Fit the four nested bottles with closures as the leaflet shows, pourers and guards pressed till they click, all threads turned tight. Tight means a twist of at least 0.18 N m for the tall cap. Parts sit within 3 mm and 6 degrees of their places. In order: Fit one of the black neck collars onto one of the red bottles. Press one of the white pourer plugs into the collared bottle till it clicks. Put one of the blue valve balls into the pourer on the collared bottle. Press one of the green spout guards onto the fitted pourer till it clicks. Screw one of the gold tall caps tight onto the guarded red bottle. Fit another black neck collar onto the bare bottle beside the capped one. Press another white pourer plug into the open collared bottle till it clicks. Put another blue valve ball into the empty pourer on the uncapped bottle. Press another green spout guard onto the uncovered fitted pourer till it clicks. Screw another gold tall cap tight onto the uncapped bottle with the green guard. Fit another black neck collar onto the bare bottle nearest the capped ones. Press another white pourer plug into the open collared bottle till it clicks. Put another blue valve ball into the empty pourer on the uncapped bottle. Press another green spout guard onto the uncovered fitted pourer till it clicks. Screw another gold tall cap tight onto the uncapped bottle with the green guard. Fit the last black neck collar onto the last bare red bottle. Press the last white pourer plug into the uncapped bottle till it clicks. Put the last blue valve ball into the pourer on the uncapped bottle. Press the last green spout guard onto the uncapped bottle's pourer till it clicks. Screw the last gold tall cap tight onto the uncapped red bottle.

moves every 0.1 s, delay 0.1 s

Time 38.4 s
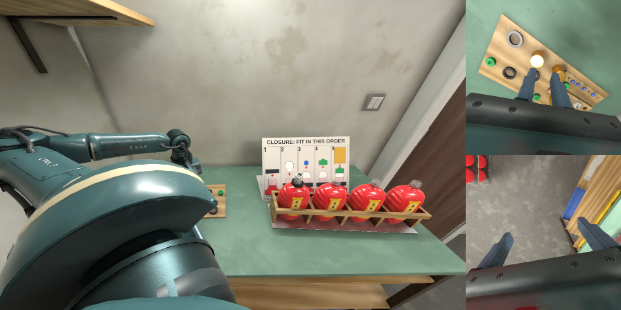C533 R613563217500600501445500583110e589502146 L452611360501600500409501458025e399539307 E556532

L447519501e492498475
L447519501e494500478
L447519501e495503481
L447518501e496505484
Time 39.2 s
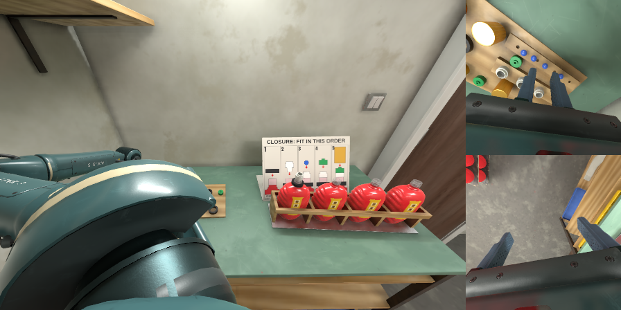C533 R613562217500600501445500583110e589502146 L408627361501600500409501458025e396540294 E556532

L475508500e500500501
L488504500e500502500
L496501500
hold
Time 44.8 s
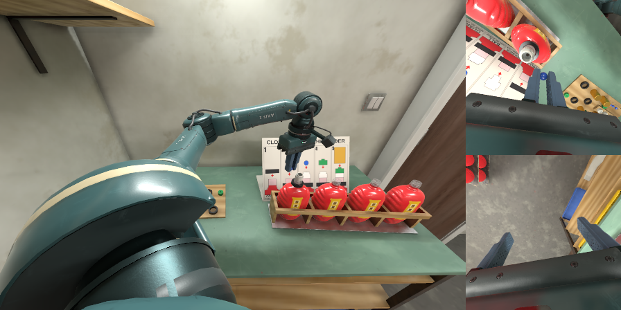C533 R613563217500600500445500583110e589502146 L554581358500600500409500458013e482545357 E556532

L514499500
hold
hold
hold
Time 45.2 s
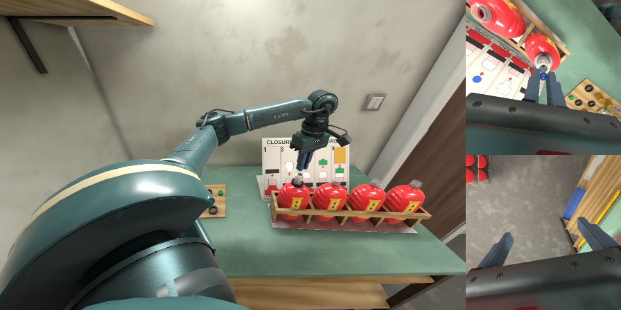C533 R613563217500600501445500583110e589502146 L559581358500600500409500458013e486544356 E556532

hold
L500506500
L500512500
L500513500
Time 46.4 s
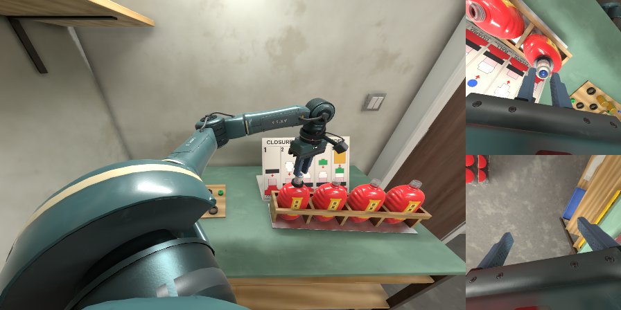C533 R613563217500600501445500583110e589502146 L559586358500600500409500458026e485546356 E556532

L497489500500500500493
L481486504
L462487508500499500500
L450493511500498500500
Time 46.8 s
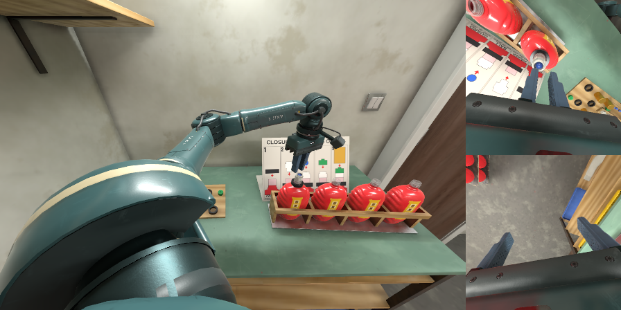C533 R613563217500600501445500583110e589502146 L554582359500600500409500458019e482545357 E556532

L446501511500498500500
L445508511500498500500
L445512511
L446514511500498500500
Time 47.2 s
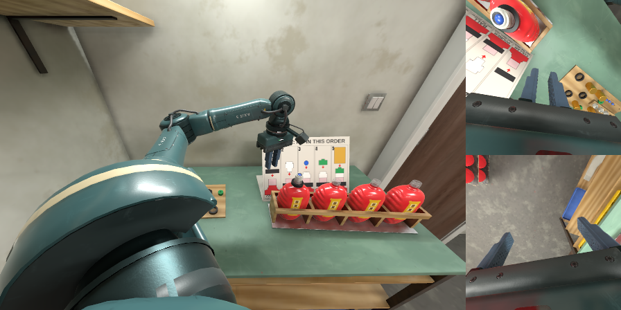C533 R613563217500600501445500583110e589502146 L528584365501600501411501455019e455545356 E556532

L447515511500498501500
L447516511500498501500
L447516511
L446517511499498500500
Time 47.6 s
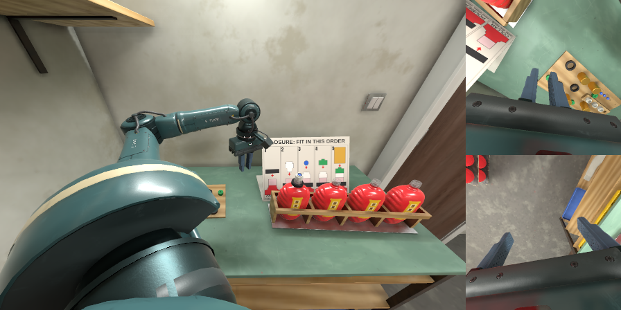C533 R613563217500600501445500583110e589502146 L506590369501600501412501453019e434543347 E556532

L446517511499498500500
L447517511500498500500e465493473
L448517511500498500500
L448518511500498500500
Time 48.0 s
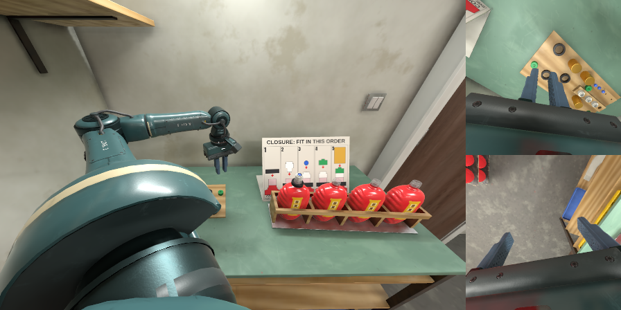C533 R613563217500600501445500583110e589502146 L486597373501600500413501451019e421540339 E556532

L447518511500498501500
L447517511500498501500
L447517511500498500500
L447518511500498500500e486496480
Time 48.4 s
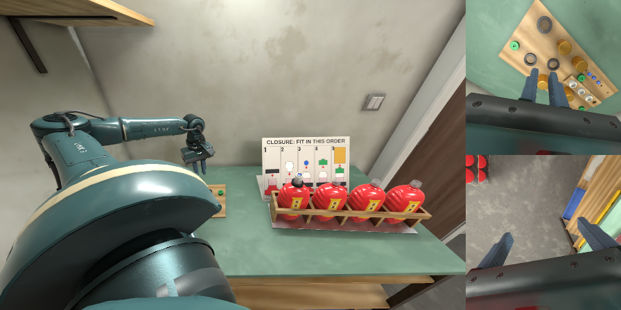C533 R613563217500600501445500583110e589502146 L461605379501600500415501448019e410535325 E556532

L447518511500498500500e488499482
L448518511501498500500e491501486
L447517511501498501500e493502489
L447517511500498501500
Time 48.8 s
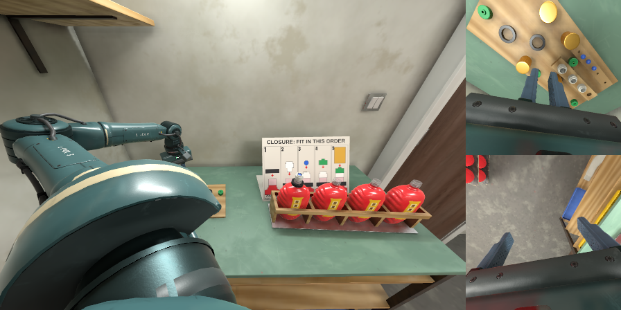C533 R613563217500600501445500583110e589502146 L441612382501600500416501446019e406535320 E556532

L447518511500498500500
L448518511500498500500
L448517511
L448517511500498500500e502512505
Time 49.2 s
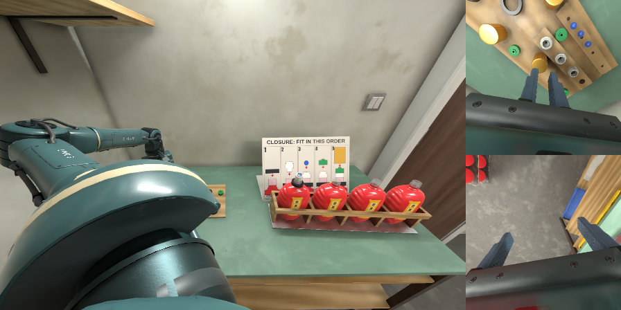C533 R613563217500600501445500583110e589502146 L416620388501600500417501444019e405537319 E556532

L447517511e504514508
Re500500501 L451516510501498501500e506516511
L456514510501498501500
L466511508
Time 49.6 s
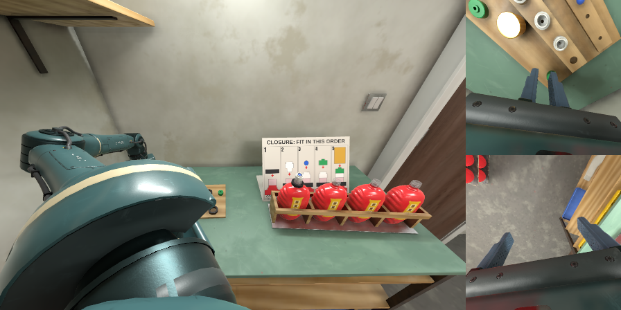C533 R613563217500600501445500583110e589502146 L396627392501600500419501441019e408544323 E556532

L475508505500499501500
L487504503
hold
L499500500
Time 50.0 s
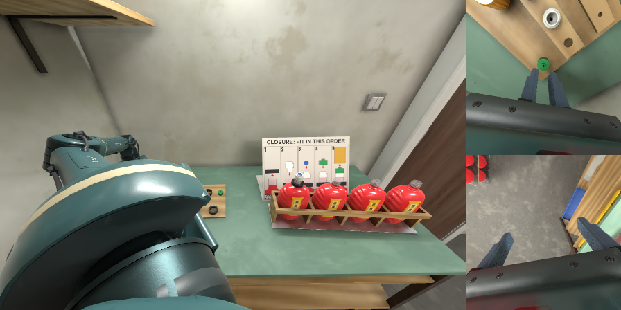C533 R613563217500600501445500583110e589502146 L389629393500600500420500440019e410547326 E556532

hold
L499501500
L500509500
L500518500
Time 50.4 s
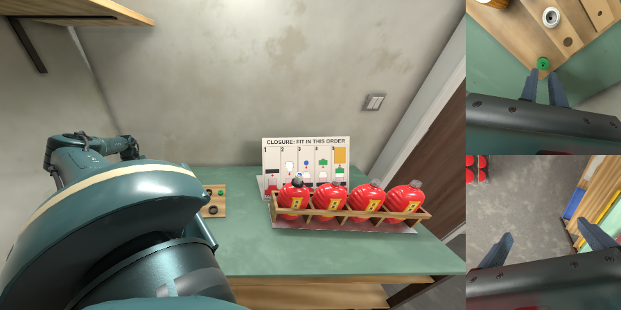C533 R613563217500600501445500583110e589502146 L389631393500600500420500440019e410548327 E556532

L500522500
L500519500
L500514500
L500509500e502510501
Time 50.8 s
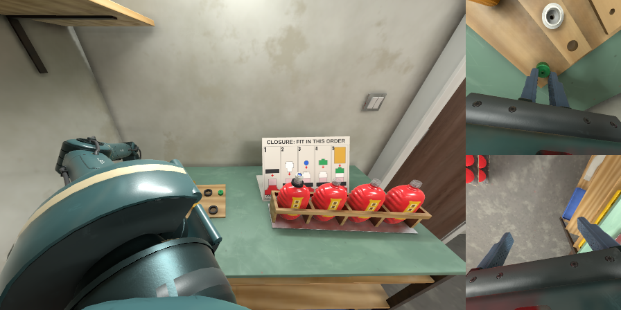C533 R613563217500600501445500583110e589502146 L389639393500600500420500440019e413552329 E556532

L501506500e500509498
Le499506498
L500501500
hold
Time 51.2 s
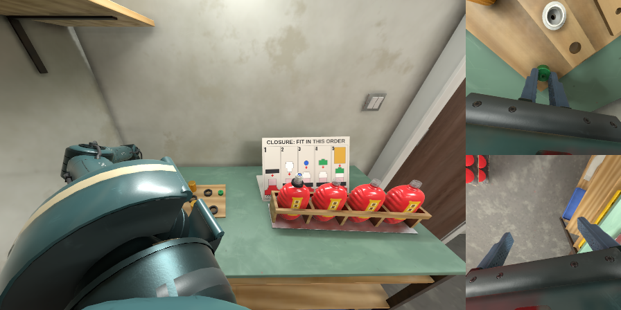C533 R613563217500600501445500583110e589502146 L389640393500600500420500440019e413555329 E556532

hold
L500500500500500500488
hold
hold
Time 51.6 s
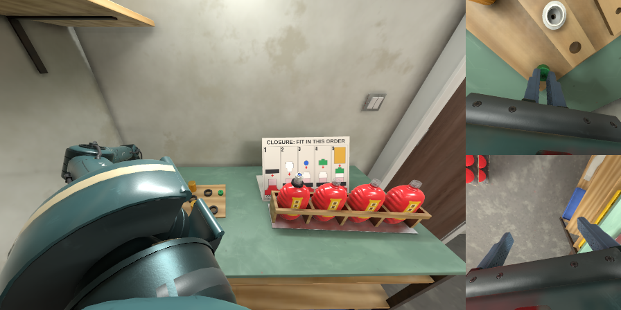C533 R613563217500600501445500583110e589502146 L389640393500600500420500440009e413555329 E556532

hold
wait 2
L500488500e495496495
L502476499
L514469496500497500500
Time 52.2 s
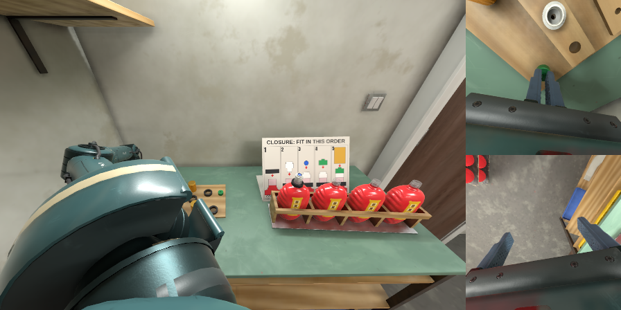C533 R613563217500600500445500583110e589502146 L389637393500600500420500440008e411553326 E556532

L530468493500493500500
L542469492500489500500
L547473491500486499500
L551477490500485499500e493485487
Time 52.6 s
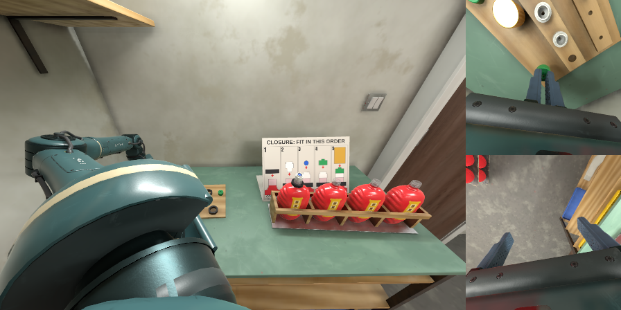C533 R613563217500600500445500583110e589502146 L402624391500600501427500431008e405542319 E556532

L552480489500484499500e495490490
L553482489500484500500e498491495
L553483489499484500500e501493501
L553484489499484499500e503495505
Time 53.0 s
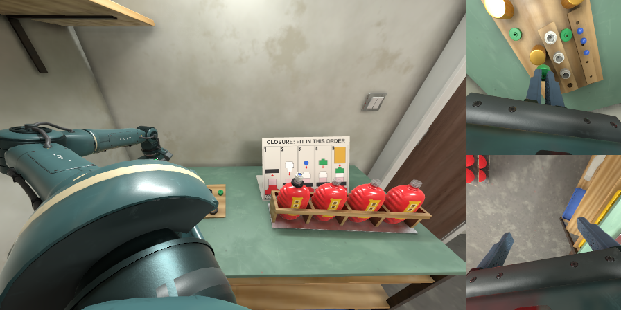C533 R613563217500600500445500583110e589502146 L424615386499600501444501417008e404537317 E556532

L553485489500484499500e504498507
L553485489500484500500
L554485489500484499500
L553486489500484499500
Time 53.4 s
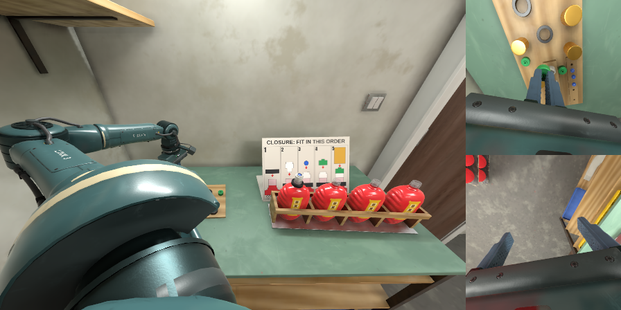C533 R613563217500600501445500583110e589502146 L446609381500600501465501406008e406537321 E556532

L553486489500484500500
L553486489499484500500
L554486489499484499500
L554486489500484499500e522509526
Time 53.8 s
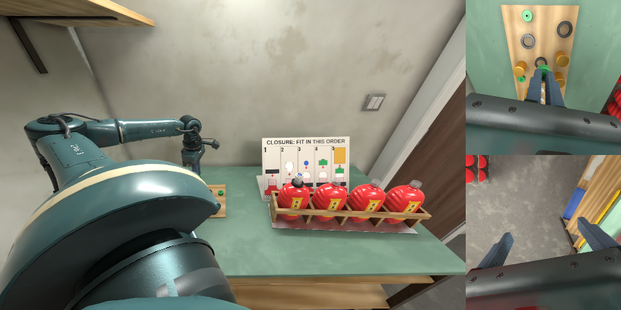C533 R613563217500600500445500583110e589502146 L469603377500600501487501401008e413538330 E556532

L553486489500484500500e526511528
L553485489500484500500
L553485490500484500500
L553486489500484500500
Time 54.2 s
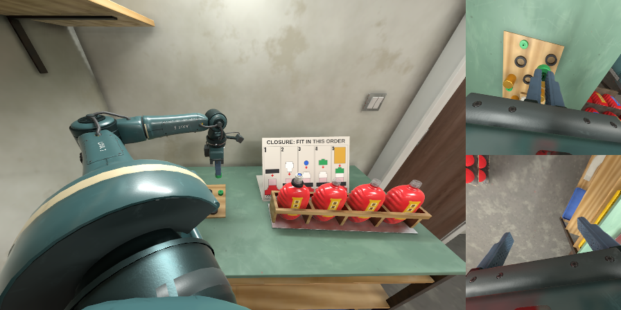C533 R613563217500600501445500583110e589502146 L491596372500600501510501401008e425541342 E556532

L553486489500484499500
L553485489500484499500
L553484489500484500500
L553484489500484500500
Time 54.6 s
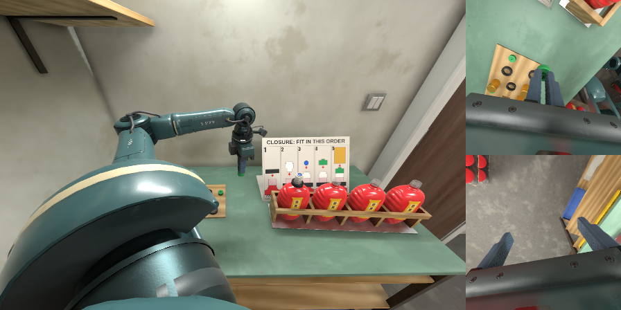C533 R613563217500600500445500583110e589502146 L514590367500600500533500405008e444544352 E556532

L553485489500484500500
L552485489500484500500
L553484489500485500500e552495508
L553483489500485499500
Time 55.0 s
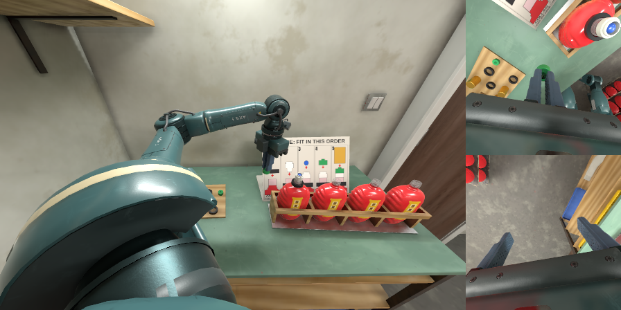C533 R613563217500600500445500583110e589502146 L536583363500600500554500416008e466544357 E556532

L551483490500485499500
L543487491500487500500
L533490493501491500500
L518498496501495500500
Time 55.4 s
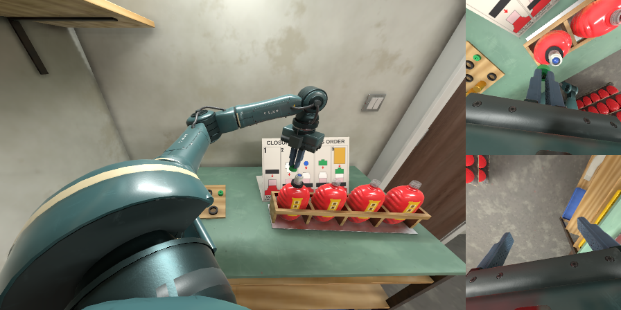C533 R613564217500600501445500583110e589502146 L554578359500600500568500427008e482543357 E556532

L506505499
L500506501
L500503501
hold
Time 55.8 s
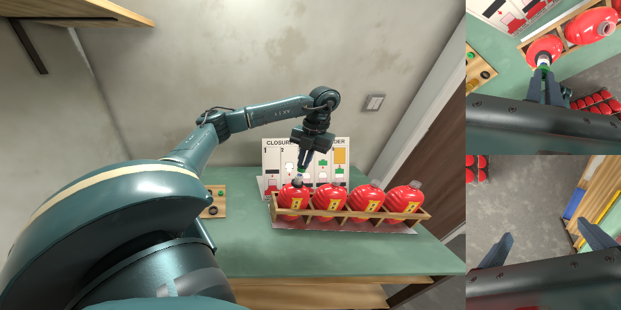C533 R613563217500600500445500583110e589502146 L559578358500600501571501430008e486543356 E556532

hold
L500505500
L500510500
L500511500
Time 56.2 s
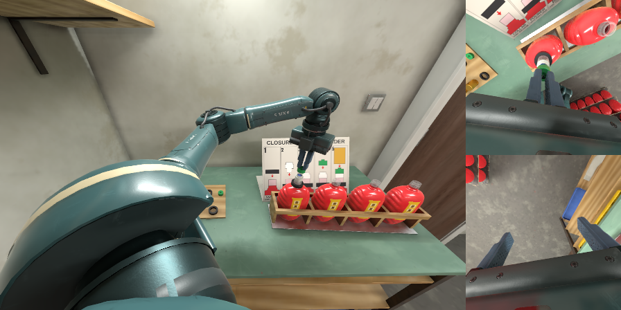C533 R613564217500600501445500583110e589502146 L559581358500600501571500430008e486544356 E556532

L500508500
L500504500
hold
hold
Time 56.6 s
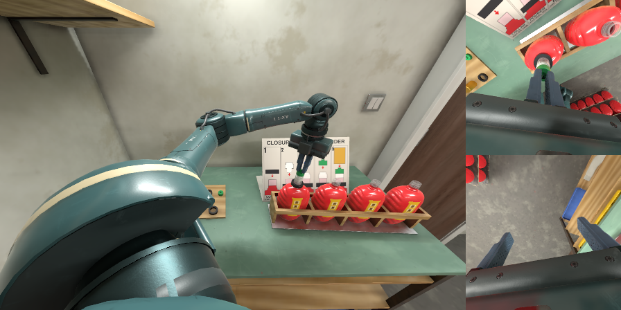C533 R613564217500600501445500583110e589502146 L559583358500600501571500430008e486544356 E556532

hold
L500501500
L500502500
L499504500
L499504500
L500505500
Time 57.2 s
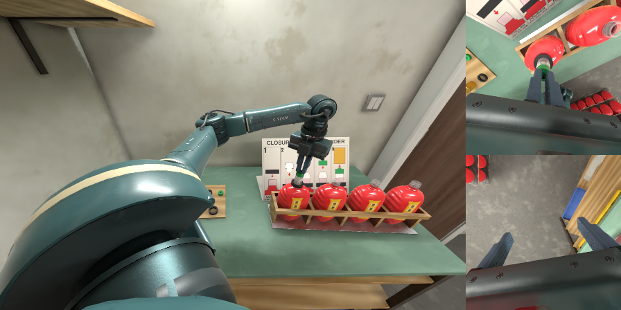C533 R613564217500600501445500583110e589502146 L559584358500600501571500430008e485545356 E556532

L500504500
L500503500
L500500500
hold
hold
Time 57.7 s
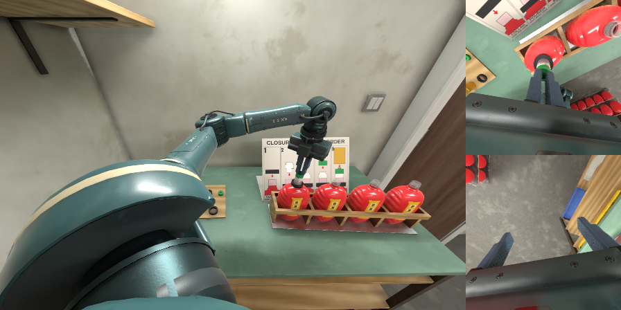C533 R613564217500600501445500583110e589502146 L559585358500600501571500430008e485545356 E556532

hold
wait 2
L500501500
L500504500
L500507500
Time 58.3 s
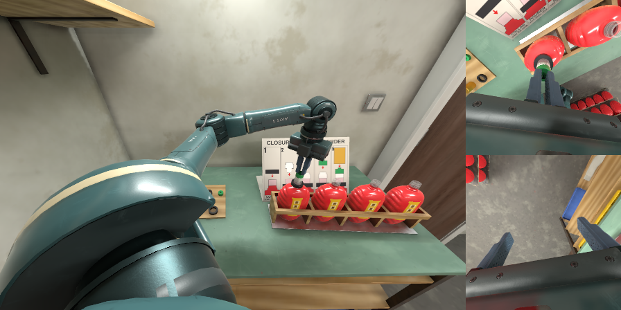C533 R613564217500600501445500583110e589502146 L559585358500600501571500430008e485545357 E556532

L500510500
L500513500499500500500
L500515500
L500517500
